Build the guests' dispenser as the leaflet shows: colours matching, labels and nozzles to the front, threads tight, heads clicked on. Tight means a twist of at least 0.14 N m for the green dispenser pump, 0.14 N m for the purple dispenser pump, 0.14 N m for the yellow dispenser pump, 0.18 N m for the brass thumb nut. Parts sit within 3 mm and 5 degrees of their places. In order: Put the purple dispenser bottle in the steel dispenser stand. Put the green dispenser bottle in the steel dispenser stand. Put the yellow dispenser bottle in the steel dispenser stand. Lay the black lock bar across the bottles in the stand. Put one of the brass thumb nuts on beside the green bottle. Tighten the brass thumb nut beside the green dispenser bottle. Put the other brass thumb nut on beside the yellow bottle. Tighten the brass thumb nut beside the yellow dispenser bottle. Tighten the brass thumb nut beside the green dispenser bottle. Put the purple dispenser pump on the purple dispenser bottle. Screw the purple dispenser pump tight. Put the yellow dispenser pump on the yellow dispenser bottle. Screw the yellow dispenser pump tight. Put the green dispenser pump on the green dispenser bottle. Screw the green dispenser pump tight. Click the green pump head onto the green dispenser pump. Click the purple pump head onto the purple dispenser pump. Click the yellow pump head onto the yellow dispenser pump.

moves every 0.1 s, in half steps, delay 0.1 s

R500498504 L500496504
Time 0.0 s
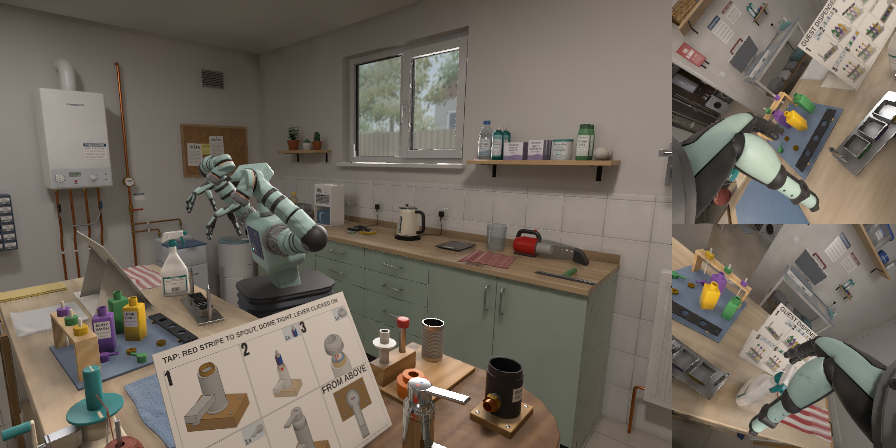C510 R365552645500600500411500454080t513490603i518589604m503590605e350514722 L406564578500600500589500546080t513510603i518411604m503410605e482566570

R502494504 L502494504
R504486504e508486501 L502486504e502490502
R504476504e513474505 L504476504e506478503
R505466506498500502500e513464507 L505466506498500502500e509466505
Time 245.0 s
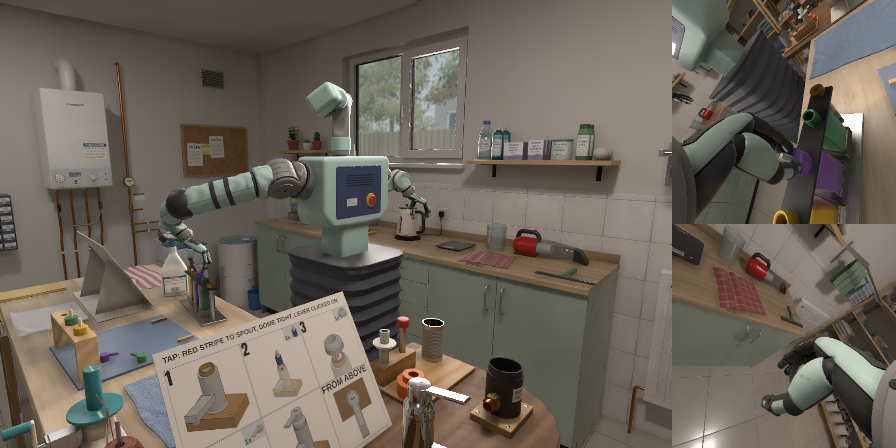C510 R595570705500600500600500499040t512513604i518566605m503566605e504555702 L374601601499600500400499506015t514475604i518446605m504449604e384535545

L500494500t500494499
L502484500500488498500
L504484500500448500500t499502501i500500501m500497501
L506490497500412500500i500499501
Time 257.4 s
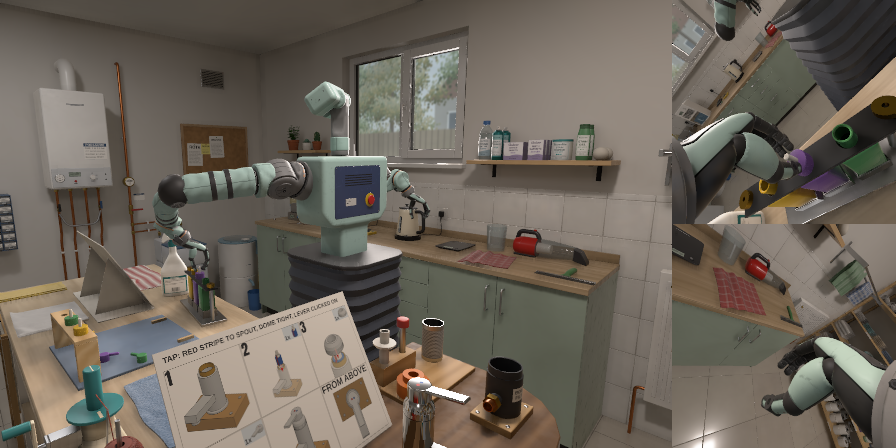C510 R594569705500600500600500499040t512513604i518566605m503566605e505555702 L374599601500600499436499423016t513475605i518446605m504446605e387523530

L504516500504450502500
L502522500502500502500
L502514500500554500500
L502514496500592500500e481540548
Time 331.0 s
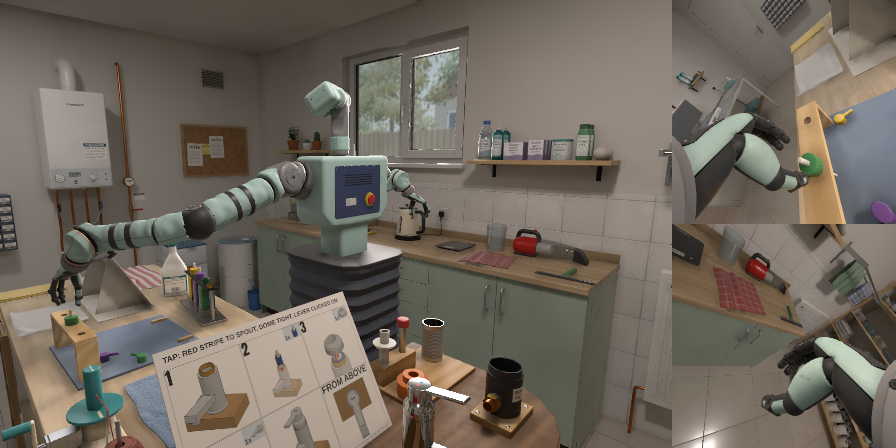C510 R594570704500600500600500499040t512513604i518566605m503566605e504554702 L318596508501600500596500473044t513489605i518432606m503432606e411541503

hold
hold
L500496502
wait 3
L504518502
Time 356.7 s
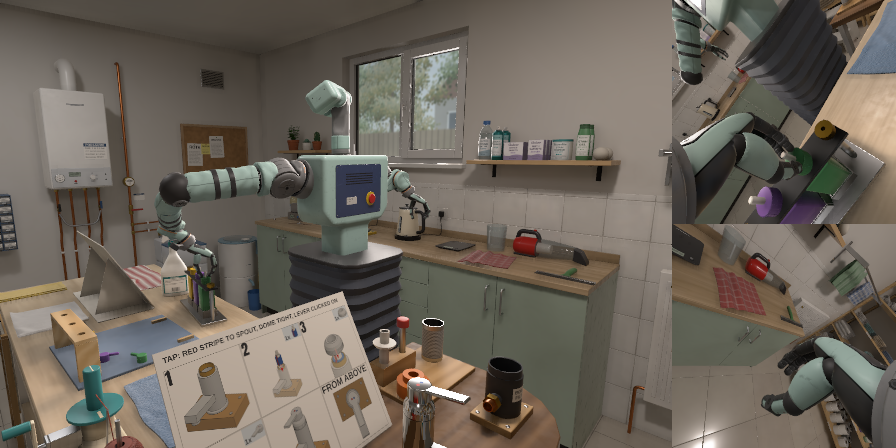C510 R595570705500600500600500499040t512513604i518566605m503566605e504554701 L384601587501600501406501467014t513475605i518448605m503448605e389523525

L498514498498618502500t499497499
L496514498498618502500m500497501
L496514498498616502500i501498502
L496514498498616502500i501498502m500497502
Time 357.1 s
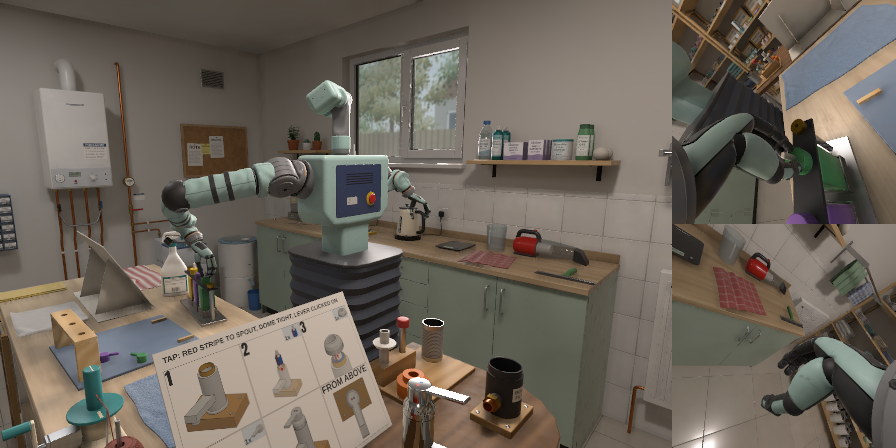C510 R595570705500600500600500499040t512513604i518566605m503566605e504554701 L384601587501600501415500552014t513475604i517448605m504448605e384529539

L496514498500618502500
L496514498502618502500
L498516500502618500500t500500501
L498516500500618500500t500501500
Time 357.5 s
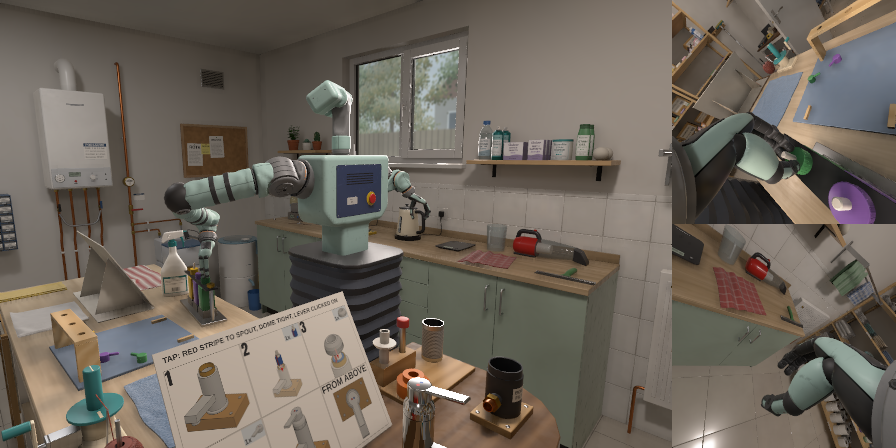C510 R595570705500600500600500499040t512513604i518566605m503566605e504554701 L384601587500600500486500599012t512473604i518448606m504447605e383531544

L498514500500608500500t500501500i500497500
L500500500502566500500t500501500
L500486500502518500500
L500486500502462500500i500499500
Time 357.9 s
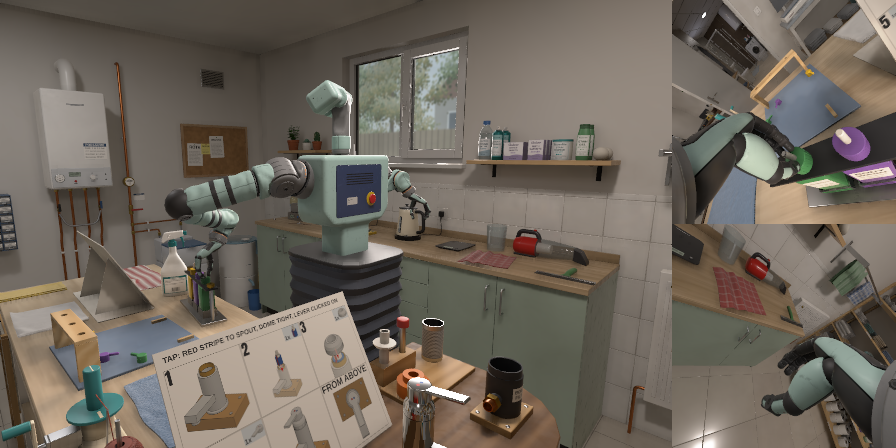C510 R595570705500600500600500499040t512513604i518566605m503566605e504554701 L384601587500600499554501584014t512473604i518446606m504447606e385534539

L500492500502416500500i500501499m500501499
L502494500500398500500i500502500m500502499
L504494498500394500500i500502500
L504494496500394500500
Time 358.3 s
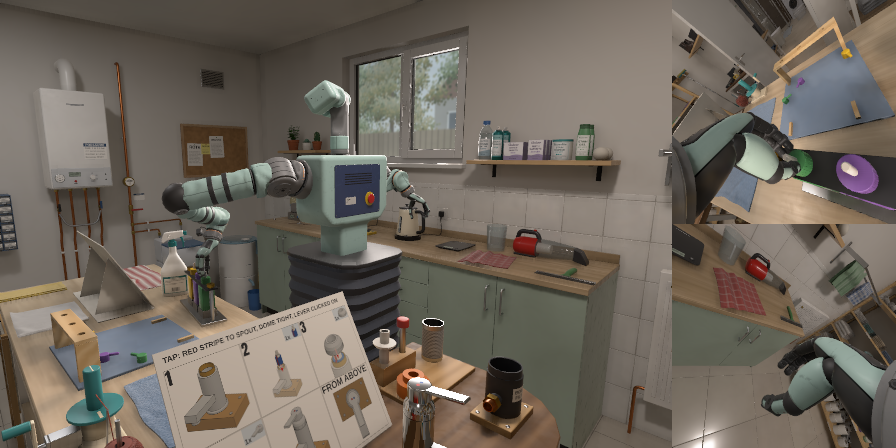C510 R594570705500600500600500499040t512513604i518566605m503566605e504554702 L384600587500600500496500600015t512474604i518446606m504447606e383528544

L502496496500394498500
L502496496500394498500
L502496496500394500500
L502498498500396500500
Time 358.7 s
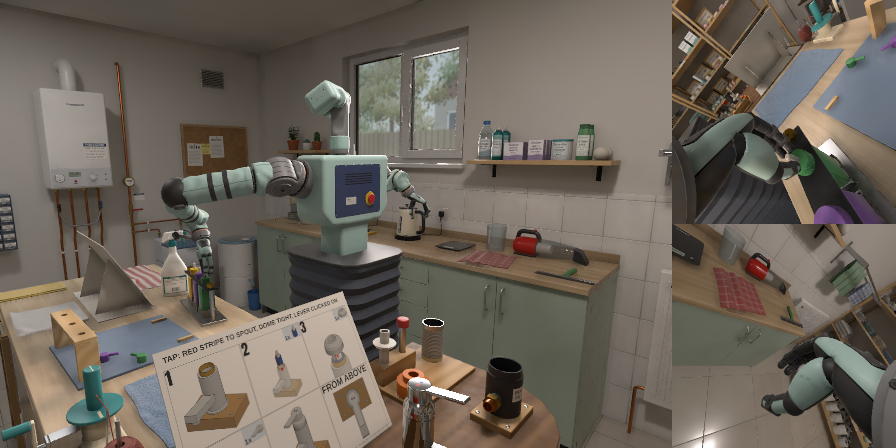C510 R594570705500600500600500499040t512513604i518566605m503566605e504554702 L384600587500600500431500572014t512474604i518447606m504447606e383526542

L502498498502396500500
L502498498502394502500
L504496498502394500500
L504496498502396500500
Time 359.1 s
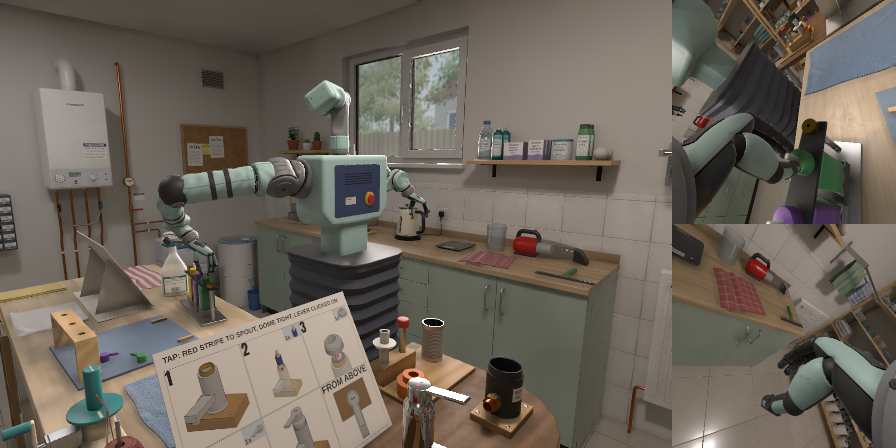C510 R594570705500600500600500499040t512513604i518566605m503566605e504554702 L384600587500600499400500499014t512474604i518447606m504447606e386523531

L504498498502394500500
L504498498502394500500
L504500500502402502500
L502512500500440502500
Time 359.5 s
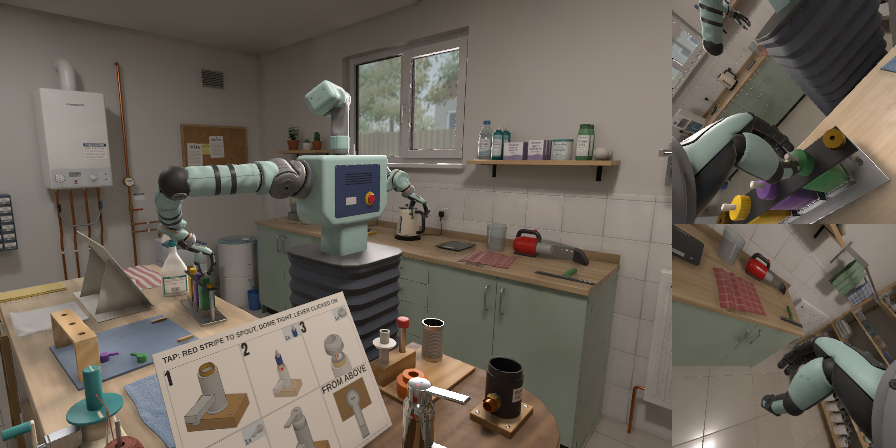C510 R594569705500600500600500499040t512513604i518566605m503566605e504554702 L384600587501600500433500426014t512474604i518448606m504447606e393515518

L502522500502488500500
L500518500502544500500
L500514496500588502500e475544537
L498514496500604500500i500498500e469546553
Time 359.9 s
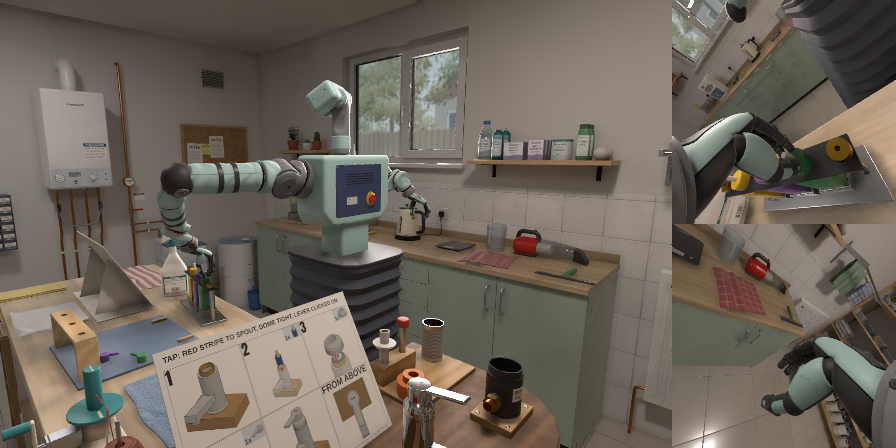C510 R595570705500600500600500499040t512513604i518566605m503566605e504554702 L384602587500600500435500424013t512474604i518449605m504448605e392518519

L498516496498608500500e470548559
L498516498498610500500m500498500e470542567
L498516496498610500500t500500501
L498518496498610500500m500498501
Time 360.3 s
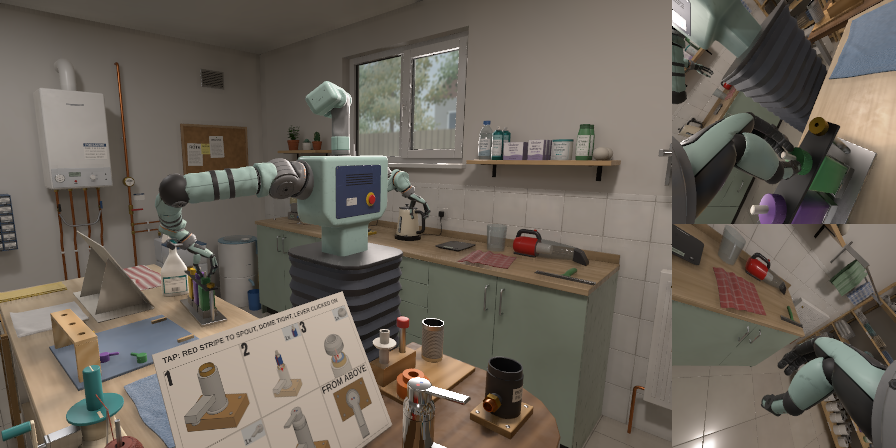C510 R595570705500600500600500499040t512513604i518566605m503566605e504554702 L384602587500600501401500484013t513474604i517448605m504448605e387524529

L498520498498610500500
L498520498498610500500t499502501i501499501
L496522496498610500500
L496522496498610498500
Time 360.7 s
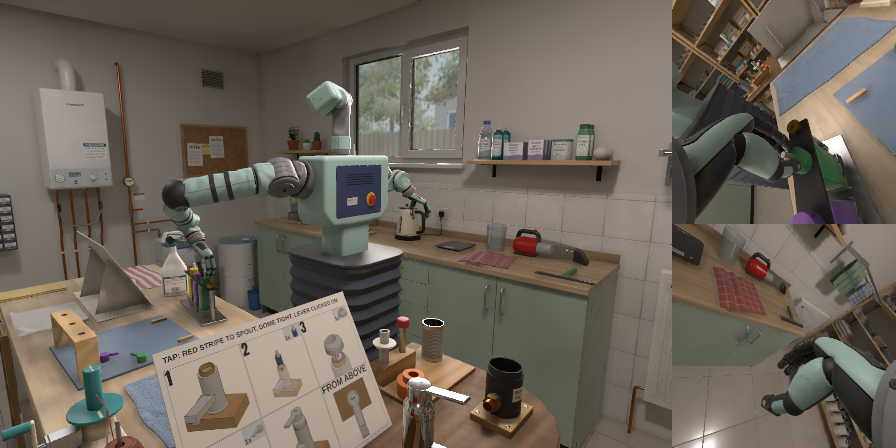C510 R595570705500600500600500499040t512513604i518566605m503566605e504554702 L384602587499600501421499561013t514473604i518447605m504447605e384528540

L496522498498610498500t496503501
L494522499500610500500i501500501
L496522498500610498500t493505500
L500522498498610498500t491507501i500502500
